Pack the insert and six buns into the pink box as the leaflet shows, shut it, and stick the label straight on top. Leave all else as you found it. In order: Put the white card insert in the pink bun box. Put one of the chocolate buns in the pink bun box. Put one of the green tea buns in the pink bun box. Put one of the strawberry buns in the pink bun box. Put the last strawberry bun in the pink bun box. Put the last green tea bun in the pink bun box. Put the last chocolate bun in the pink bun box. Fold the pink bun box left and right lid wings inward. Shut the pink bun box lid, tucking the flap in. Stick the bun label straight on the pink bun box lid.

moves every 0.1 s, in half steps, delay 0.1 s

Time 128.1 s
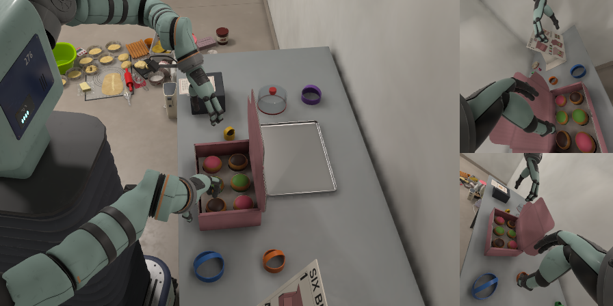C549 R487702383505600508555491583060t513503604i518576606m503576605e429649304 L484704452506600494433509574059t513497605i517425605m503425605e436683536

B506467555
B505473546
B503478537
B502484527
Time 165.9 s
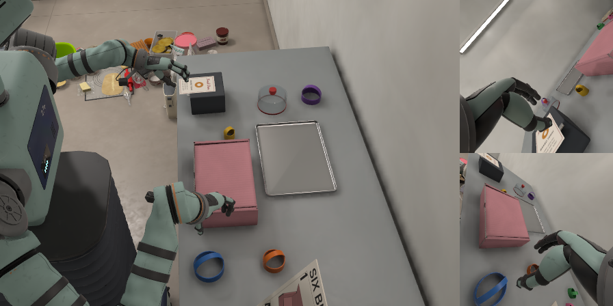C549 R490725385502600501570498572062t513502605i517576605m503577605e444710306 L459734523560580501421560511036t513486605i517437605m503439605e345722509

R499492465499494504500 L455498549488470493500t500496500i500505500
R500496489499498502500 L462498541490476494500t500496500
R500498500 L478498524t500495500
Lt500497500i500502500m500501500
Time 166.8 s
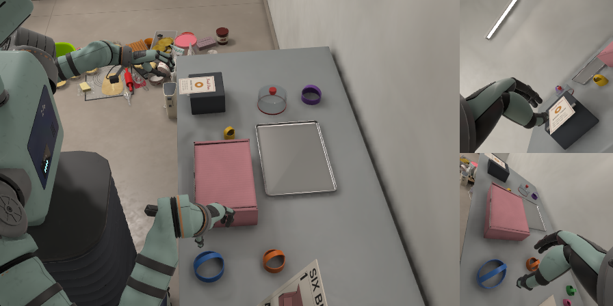C549 R490724380500600500568500573062t513502605i517576605m503577605e443708303 L451734532563577506423564493023t513479605i517443605m504442605e339722502

hold
hold
L500518500501500492500
L502538501501498486500e509524467
L503548503500498483500e520542450
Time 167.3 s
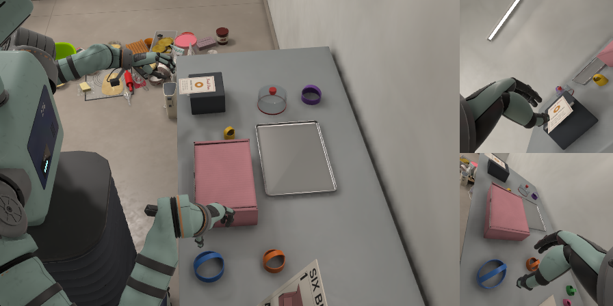C549 R490724381500600500568500573062t513502605i517576605m503577605e443708303 L452739532567574506427568493024t513479605i517443605m504442605e340725499

L506550502501500481500e535552439
R500498500 L510544502502500484500
L517534500503498488500
L523520502
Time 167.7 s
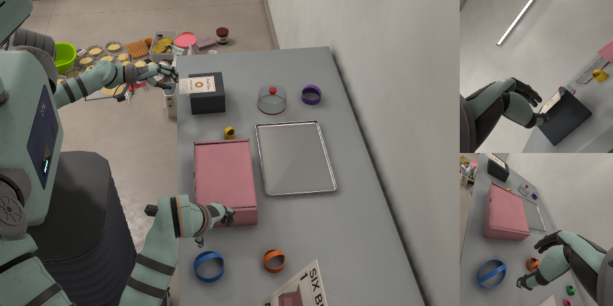C549 R491725381500600500568500573062t513502605i517576605m503577605e443708303 L455748533576565508436576493024t513479605i517443605m504442605e349735487

L525508501501500498500
L523502502
L521500502
L513498501
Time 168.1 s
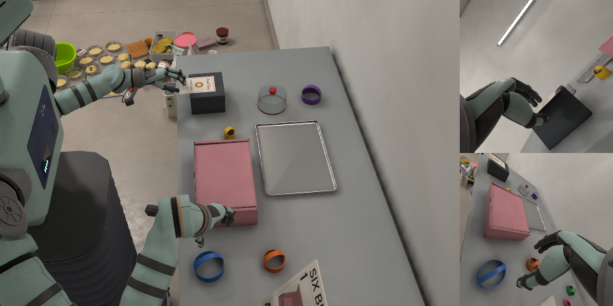C549 R491725381500600500568500573062t513502605i517576605m503577605e443708303 L461750533577564508436577494024t513479605i517443605m504442605e354737488

hold
hold
Lt500496500i500502500m500503500
Lt500494500i500505500m500505500
hold
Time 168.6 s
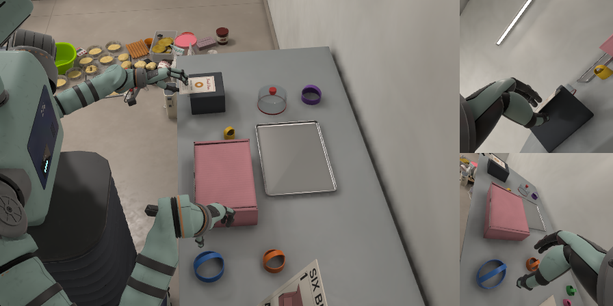C549 R491725381500600500568500573062t513502605i517576605m503577605e443708303 L461750533576564508436577494019t513476605i517444605m504444605e354737489

Lt500495500i500505500m500505500
Lt500495500i500505500m500505500
Lt500495500i500505500m500505500
Lt500495500i500505500m500505500
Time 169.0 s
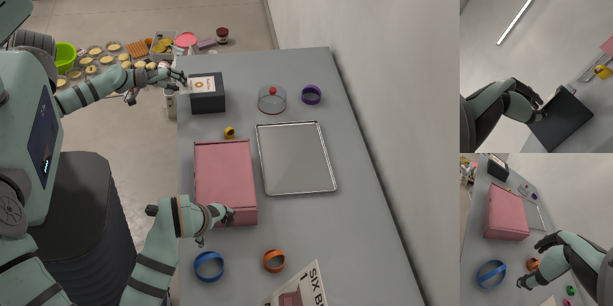C549 R491725381500600500568500573062t513502605i517576605m503577605e443708303 L461750533576564508436577494009t513471605i517449605m504450605e354737489

Lt500495500i500505500m500505500
Lt500499500i500506500m500500499
Lt500494498i500503499m500502499
Lt501486494i500507496m500505497
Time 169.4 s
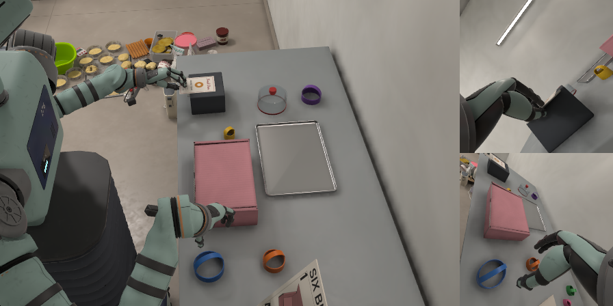C549 R490724381500600500568500573062t513502605i517576605m503577605e443708303 L461750533576564508436577494004t513470605i518453606m503452605e354737488

Lt502479491i499512494m500506497
Li499513494m500507497
Lt502484493i499513494m501509496
Lt502486494
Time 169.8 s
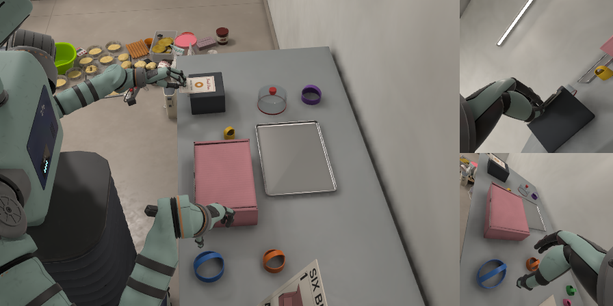C549 R490725380500600500568500573062t513502605i517576605m503577605e443708303 L461749533577564508437577494000t513464603i517453605m503451605e354737488

hold
hold
L492484499
L486466499
L470446499
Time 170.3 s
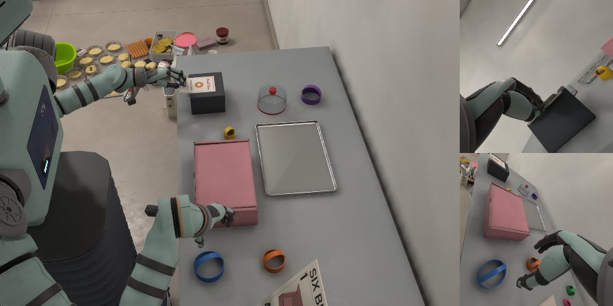C549 R491725381500600500568500573062t513502605i517576605m503577605e443708303 L461747533577564508436577494000t513463603i518455604m504454604e352736490

R495496502t500501500i500498500m500497500 L458432497
R500502515500496500500i500499500m500499500 L458428497
R508510529500494500500t500508500i500494500m500497500 L464430494
R513514537500492500500t500503500i500496500m500496500 L473428487
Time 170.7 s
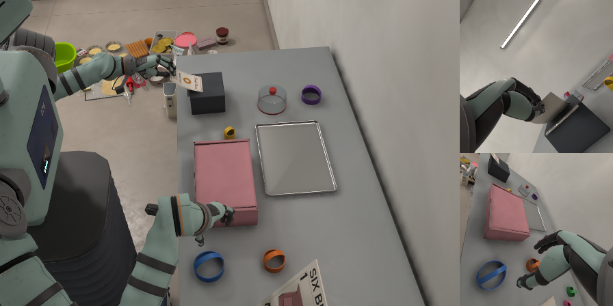C549 R491725383500600500566500575060t513503605i517575605m503575605e445709306 L452733533576564508436577493000t513463603i518455604m504455604e340727495

R512514539500492500500t500503500i500496500m500495500 L486432475498500499500e456442536
R511514539500492500500t500503500i500496500m500495500 L514462448e486476520
R511512539501492498500i500496500m500495500 L541492424496498499500e534548464
R511512537501492498500i500495500m500495500 L553504414494498498500e567590417
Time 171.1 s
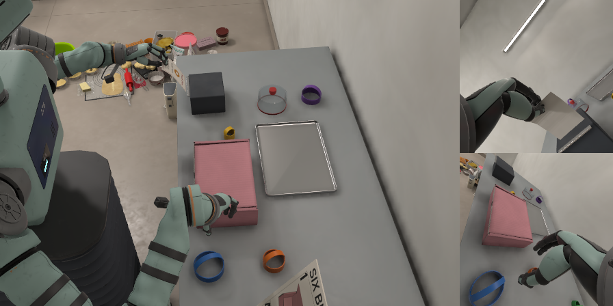C549 R494729392500600500562500579050t513507605i517570605m503570605e449712314 L452724524576565508436576493000t513463603i518455604m504455604e338725496

R512512535501492498500t500503500i500495500m500495500 L556508412494498498500e572580410
R511512537502492501500i500495500m500495500 L556510412496498500500e563556426
R511512539502492501500t500506500i500495500m500495500 L554508412496498500500e556540440
R508512540501492498500t500501500i500498500m500499500 L550506412496498500500e551530443
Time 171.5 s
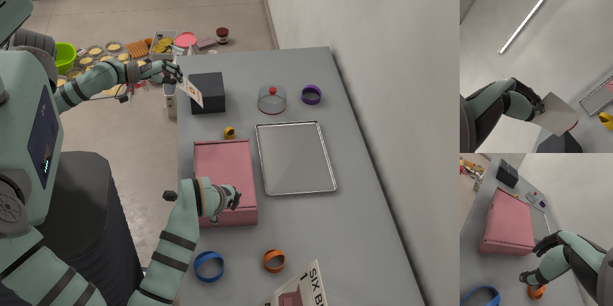C549 R497732400500600500557500582041t513511605i517564605m503564605e452714321 L466726505576564507437577488000t513463603i518455604m504455604e353739478

R509510538501494498500t500507499i500494499m500497499 L548504411496498500500t503487494e547524441
R509510538501494498500t500502500i500497500m500497500 L544500410496498500500e545516440
R511512539501492498500t500507500i500495500m500495500 L542498409496500500500e540512441
R511512539500492500500i500496500m500495500 L539494406496500499500e539506440
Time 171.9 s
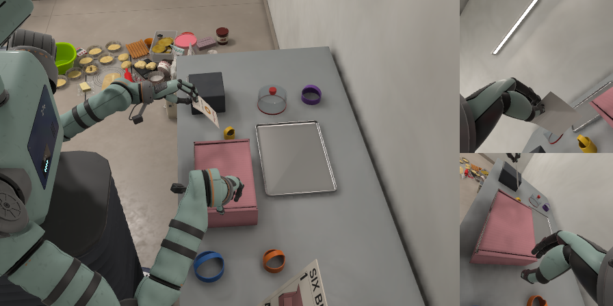C549 R499736409500600500552500585032t513516605i517559605m503561605e455715329 L477727486576564506437576484000t513463603i518455604m504455604e363743464

R510512536500492500500t500505500i501495500m500495500 L533492412496498499500e532502450
R505506521t500505500m500496500 L517492446e517506505
Rt500505499i500498500m500499500 L503496482e505508564
R497496503t501512497i499494498m500497499 Le504506594
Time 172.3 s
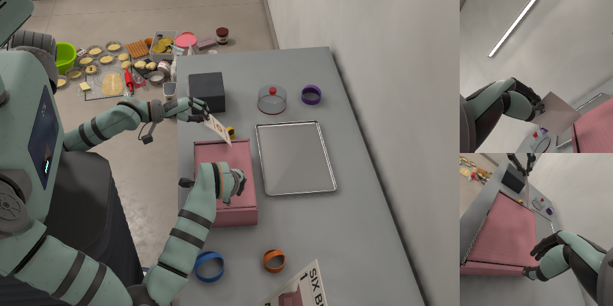C549 R501738415500600500548500588021t513521605i518555605m503555605e456716334 L483727471577564506438576481000t513463603i518455604m504455604e367744464

Rt500501500i500499500m500499500 Le508502600
Rt500505499i500496499m500497499 Le515496605
Rt499497501i500503501m500500501 Le522488608
Le529480608
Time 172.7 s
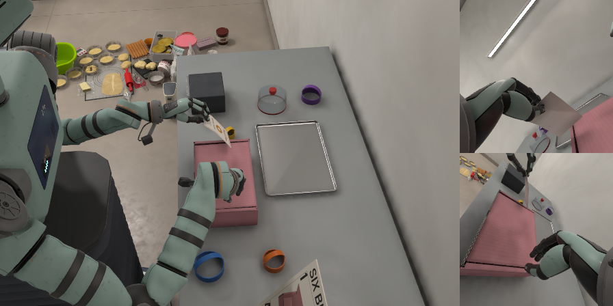C549 R501738415500600500548500588013t513527604i518551605m503553605e456716334 L483727471577564506438576482000t513463603i518455604m504455604e369743486

R497498501t499499501i500500501m500499501 L500496496e538476599
R501502513500496500500t500501500i500499500m500499500 L512492464497500501500e553496536
R507508526500494500500t501508498i500494498m500497498 L527490425496500500500t503488495e562522458
R505506519t500501500i500499500m500499500 L534490404496498500500e562528419
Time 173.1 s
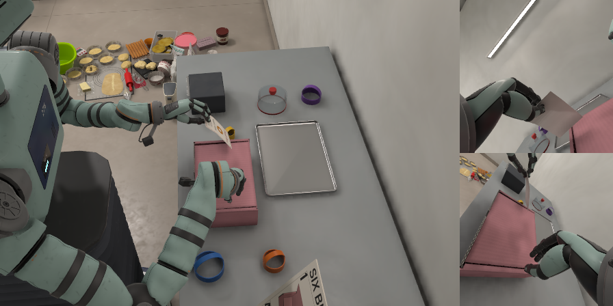C549 R501739418500600500547500588014t513526604i517552605m503553606e457716337 L485726466577564505438576480000t513463603i518455604m504455604e380743493

R502500505503498499500 L532488403496498500500e564520424
R498496499 L527486416496500500500e565508455
L519490436496500500500e562500479
L509494465e539498494
